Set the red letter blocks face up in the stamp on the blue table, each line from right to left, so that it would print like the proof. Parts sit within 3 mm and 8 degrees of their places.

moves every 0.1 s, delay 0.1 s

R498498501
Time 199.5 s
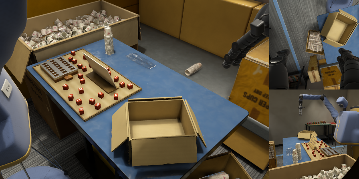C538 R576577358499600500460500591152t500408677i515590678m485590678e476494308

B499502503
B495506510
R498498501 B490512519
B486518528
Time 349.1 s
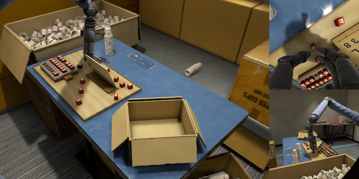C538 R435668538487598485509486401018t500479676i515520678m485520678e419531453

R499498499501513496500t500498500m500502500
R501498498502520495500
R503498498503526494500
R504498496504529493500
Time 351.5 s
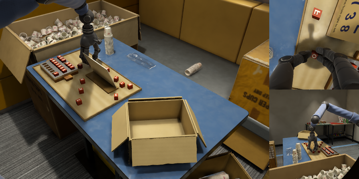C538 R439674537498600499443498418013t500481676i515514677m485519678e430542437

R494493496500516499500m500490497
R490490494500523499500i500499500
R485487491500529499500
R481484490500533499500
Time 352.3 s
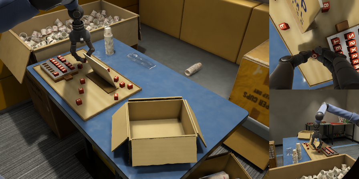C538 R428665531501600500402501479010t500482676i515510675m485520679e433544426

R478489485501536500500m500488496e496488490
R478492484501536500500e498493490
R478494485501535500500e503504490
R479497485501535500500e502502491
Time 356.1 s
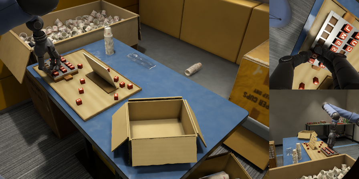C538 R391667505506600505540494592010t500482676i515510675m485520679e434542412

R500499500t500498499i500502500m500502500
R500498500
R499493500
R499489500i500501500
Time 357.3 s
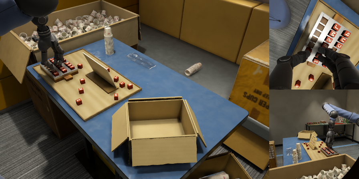C538 R395663510503600507540493591022t500477677i515521678m485522678e434543410

R498506497
R498505497
R498504498t500497501
hold
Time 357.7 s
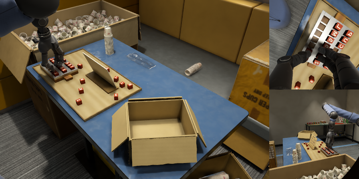C538 R394665509503600507540493591020t500480675i515521678m485522678e434544410

Rt500495502
Rt500494502
R499502499t500493503
R499498499t500493503
R499494499t500492503
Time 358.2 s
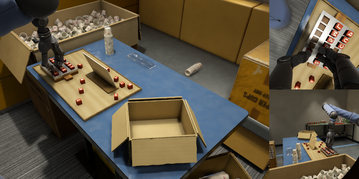C538 R394665509503600506540493591020t500479675i515521678m485522678e434544410

R500493500501496499500t500493503
R501493503501492499500t500499500
R505494509500484499500t500503499
R511494515499477499500
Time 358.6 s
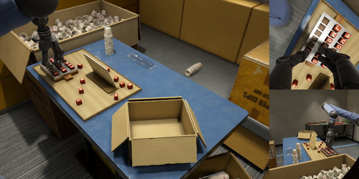C538 R395662510503600507531492595027t500473678i515521678m485522678e434543409

R517496521498471498500t500503499
R521497525498466498500
R525497526498464498500
R528498525499464498500
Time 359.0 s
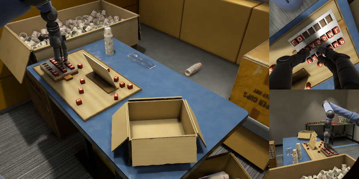C538 R404662520502600505485496599024t500476677i515521678m485522678e431537416

R531498523499464498500
R533498520499464498500
R535498515499464498500
R536498512500464498500
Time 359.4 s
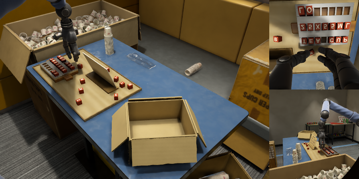C538 R418662530501600503436498577023t500476677i515521678m485522678e427532425

R537498508500464499500
R538498503499464499500
R538498498499464498500
R538498494499465498500
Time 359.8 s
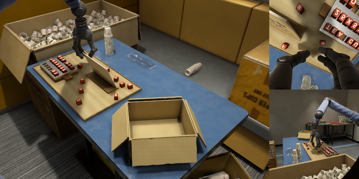C538 R435662532500600502405499532023t500476677i515521678m485522678e425529429

R537497490499464499500
R536498486499464499500
R535498483500464499500
R533498479500464499500
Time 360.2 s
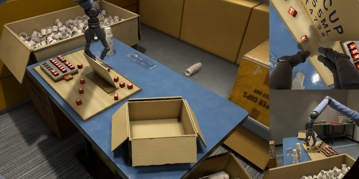C538 R452662527500600501402500479023t500476677i515521678m485522678e422525430

R531498476499464499500
R529499474499464499500
R527501472499464499500
R526503470499464500500
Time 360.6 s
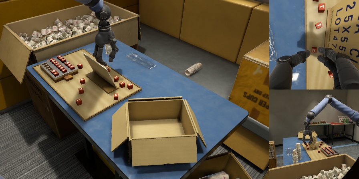C538 R466662517500600500428499431023t500476677i515521678m485522678e420520428

R523506469499464500500
R521508469499465500500e496495505
R516508473499469500500e497497506
R512507478500473500500e498500506
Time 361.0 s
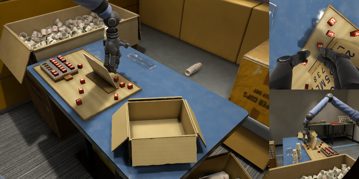C538 R476666503499600498473498404023t500476677i515521678m485522678e417516428

R508505485500481500500e500502506
R504502491500489500500
R501500496500495500500
hold
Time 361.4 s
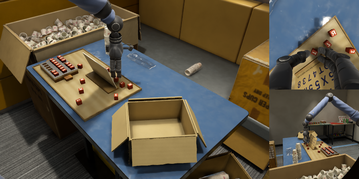C538 R479668498499600498498498400023t500476677i515521678m485522678e416515429

R499498499
hold
R499499499
R499503500
R498508500500499499500
R498511500
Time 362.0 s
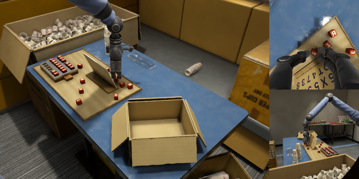C538 R479670498499600498499498400023t500476677i515521678m485522678e416515429

R499510500t500504500i500496500m500497500
R499506500t500505500i500495500m500496500
Rt500505500i500495500m500496500
R499499499t500505500i500495500m500501500
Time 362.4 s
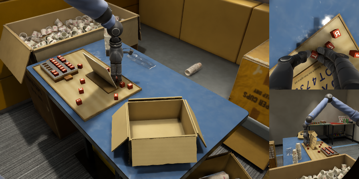C538 R479674498500600497499497400017t500480677i515518678m485520678e417518430

Rt500502499i500499499m500499499
R499499499t500505498i500498499m500495499
R499498500t500508497i500496498m500491498
R498496501500503500500
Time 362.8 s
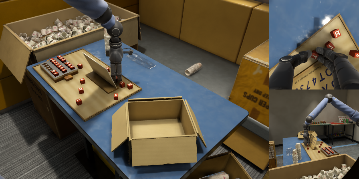C538 R479674498500600498499498400014t500482676i515515677m485521678e418518430

R496492503500508500500t500508497i500495498m500490497
R493487508500516499500
R488482514501523499500m500489496
R483478521501529499500i500499500
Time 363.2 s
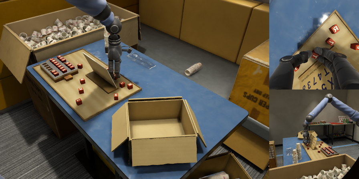C538 R477671501500600498482498402010t500483676i515510675m485521678e417517429

R478476527501534499500
R474479530500536499500
R472484530500536499500
R470489528501536500500
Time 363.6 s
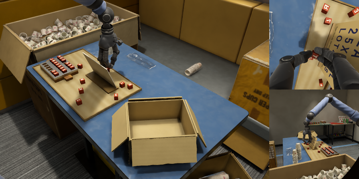C538 R468662513501600498436499423009t500483676i515509675m485521678e418517428

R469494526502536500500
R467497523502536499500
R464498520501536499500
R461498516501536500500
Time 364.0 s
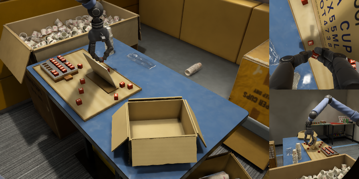C538 R454660525502600500405502468009t500483676i515509675m485521678e420522429

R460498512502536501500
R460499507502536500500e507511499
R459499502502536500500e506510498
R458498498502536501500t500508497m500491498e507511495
